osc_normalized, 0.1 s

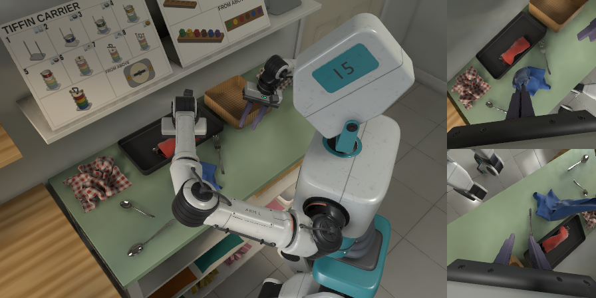R 410 -200 952, 26 17 -95, 86 40 31, 37. L 538 39 1002, 23 -24 -94, -86 -51 -8, 2. Base. Camera 51 764 1942, 29 -61 -74, -90 -43 0

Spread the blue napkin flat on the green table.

[0.004, 0.023, -0.003, 0.000, 0.000, 0.000, 0.43, 0.049, 0.024, -0.058, 0.008, -0.016, -0.049, 0.95, 0.000, 0.000, 0.000]
